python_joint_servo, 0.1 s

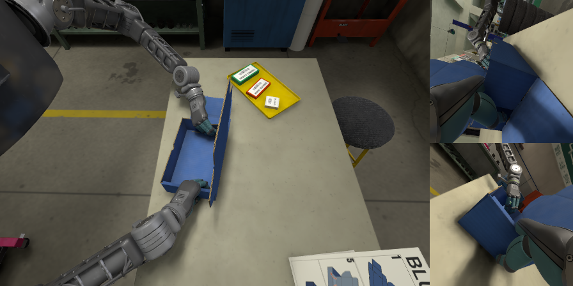R joints 30 34 -50 101 72 -50 -60, 495 -24 23, 31 21 -93, -6 98 20, 4, tips 15 43 122, 20 61 123, 5 63 123, -12 65 121. L joints -8 58 -21 116 84 -24 -82, 471 226 24, 63 -10 -77, -14 96 -24, 0, tips 14 -40 124, 21 -51 125, 1 -54 124, -12 -57 119. Torso joints 320. Base. Camera 603 -172 667, -15 48 -87, 97 26 -2
right.servo_j([0.523, 0.593, -0.872, 1.761, 1.256, -0.868, -1.049])
right.gripper.move(0.004)
right.move_thumb(0.015, 0.043, 0.122)
right.move_index(0.020, 0.061, 0.123)
right.move_middle(0.005, 0.063, 0.123)
right.move_ring(-0.012, 0.065, 0.121)
left.servo_j([-0.134, 1.019, -0.363, 2.023, 1.463, -0.416, -1.434])
left.gripper.move(0.000)
left.move_thumb(0.014, -0.040, 0.124)
left.move_index(0.021, -0.051, 0.125)
left.move_middle(0.001, -0.054, 0.124)
left.move_ring(-0.012, -0.057, 0.119)
torso.move(0.320)
base.move(0.000, 0.000, 0.000)

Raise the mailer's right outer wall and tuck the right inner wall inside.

right.servo_j([0.477, 0.616, -0.877, 1.825, 1.142, -0.782, -1.041])
right.gripper.move(0.000)
right.move_thumb(0.019, 0.058, 0.115)
right.move_index(0.020, 0.055, 0.122)
right.move_middle(0.005, 0.059, 0.122)
right.move_ring(-0.012, 0.060, 0.119)
left.servo_j([-0.135, 1.018, -0.362, 2.019, 1.472, -0.415, -1.442])
left.move_thumb(0.022, -0.076, 0.104)
left.move_index(0.019, -0.029, 0.112)
left.move_middle(0.005, -0.037, 0.114)
left.move_ring(-0.011, -0.051, 0.116)
